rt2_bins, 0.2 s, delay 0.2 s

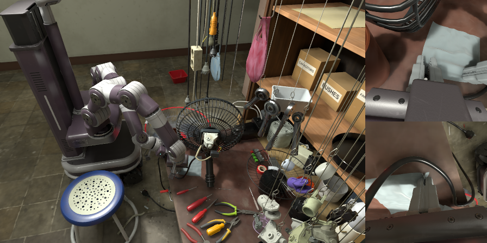R 410 -398 17, 9 29 -95, -96 28 0, 2. L 425 -311 19, 81 -12 -58, -15 -99 -1, 11. Camera 281 -1108 915, 16 75 -64, 98 -20 0

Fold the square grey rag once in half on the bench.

0 128 128 128 128 128 128 255 128 128 128 127 127 128 241
